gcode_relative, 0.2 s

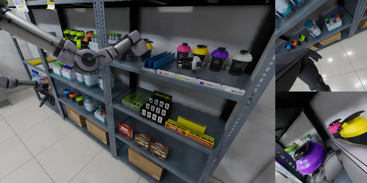R 657 -319 1332, 1 93 -36, 100 -1 0, 73, tips 15 3 125, 25 92 125, 5 90 125, -14 87 122, -35 83 111. L 330 263 858, -50 0 -87, -85 -18 49, 96, tips 15 12 123, 26 -105 124, 5 -106 125, -16 -106 122, -40 -102 103. Base. Camera -110 -816 1529, 78 38 -50, 45 -89 3

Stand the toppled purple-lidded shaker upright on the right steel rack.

T1 G91 G1 X0.2 Y0.0 Z-1.0 A0.0 B0.0 C0.0 S58.6
T1 M100 (thumb) -0.2 -6.1 0.9
T1 M100 (index) 0.0 2.8 -0.1
T1 M100 (middle) 0.0 1.7 0.7
